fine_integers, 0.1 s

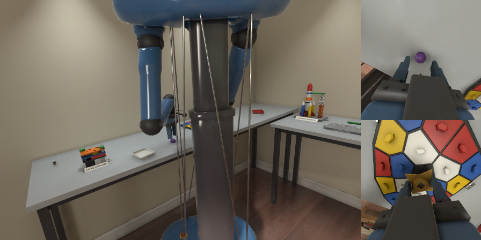R 561 -123 67, 0 0 -100, 97 -26 0, 54. L 281 151 46, 0 0 -100, 86 -51 0, 56. Base. Camera -838 179 445, 96 -7 -26, -10 -99 -8
56106,-12315,6673,24940,19075,35,5393,28125,15076,4563,27217,15604,21,5622,0,0,0

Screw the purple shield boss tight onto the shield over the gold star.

56115,-12323,6678,24944,19075,34,4399,28075,15154,3838,27216,15604,21,5622,-2,6,1
